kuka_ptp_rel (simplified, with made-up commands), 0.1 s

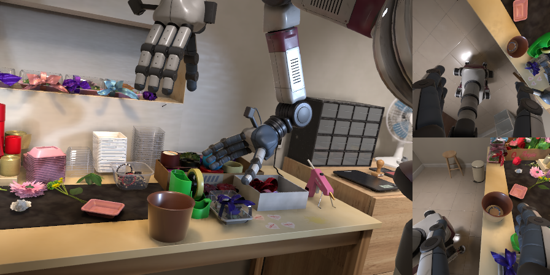R joints 117 18 -31 124 -81 74 84, 403 -311 189, 50 62 -61, 79 -61 2, 126, tips 0 -75 145, 23 74 147, 0 74 147, -23 74 147. L joints 123 2 69 88 124 74 -15, 455 -67 383, 0 0 -100, 0 -100 0, 126, tips 0 76 145, 23 -74 147, 0 -74 147, -23 -74 147. Torso joints 278. Camera 213 461 413, 31 -93 -20, -93 -34 14

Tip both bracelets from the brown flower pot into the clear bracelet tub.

R: PTP_REL {A1 -4.07, A2 3.55, A3 5.50, A4 0.87, A5 7.40, A6 2.44, A7 -4.61}
